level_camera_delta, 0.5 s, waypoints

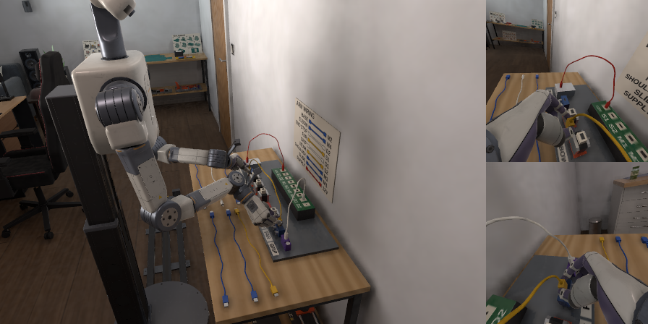R 104 778 953, 70 70 16, 17 5 -98, 4, tips 16 33 125, 20 58 126, 7 45 63, -10 43 56, -22 42 51. L -3 717 1248, 69 71 16, 22 0 -98, 4, tips 13 -33 124, 16 -60 125, 7 -45 63, -10 -43 55, -22 -42 50. Base. Camera 850, -2 48 88, 100 4 0

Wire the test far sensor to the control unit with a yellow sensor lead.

R501490499500500500496t502512496i497489496r500500500l501499501 L500500500500500500496t502489497i502510497m500500500r500500500l500500500 B500500500
